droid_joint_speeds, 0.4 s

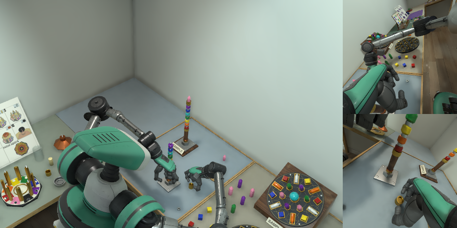R joints 84 48 -65 99 104 -73 -32, 513 -92 783, -20 3 -98, 18 98 -1, 22, tips 16 21 106, 17 73 108, 7 44 74, -10 40 66, -21 39 60. L joints 123 39 -87 130 94 -55 46, 355 -70 907, -23 -14 -96, -56 83 1, 16, tips 17 -25 106, 17 -69 108, 6 -43 74, -10 -40 66, -21 -39 60. Torso joints 110. Base. Camera -437 -871 2257, 55 54 -64, 72 -69 4

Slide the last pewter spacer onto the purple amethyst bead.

[0.00, 0.00, 0.00, 0.00, 0.00, 0.00, 0.00, 0.77, 0.000, 0.000, 0.000, 0.000, 0.000, 0.000, 0.000, 0.000, 0.000, 0.000, 0.000, 0.000, 0.000, 0.000, 0.000, 0.04, -0.43, -0.36, 0.10, -0.98, -0.16, 1.39, 0.83, 0.000, 0.000, 0.000, 0.000, 0.000, 0.000, 0.000, 0.000, 0.000, 0.000, 0.000, 0.000, 0.000, 0.000, 0.000, -0.001, 0.000, 0.000, 0.000]
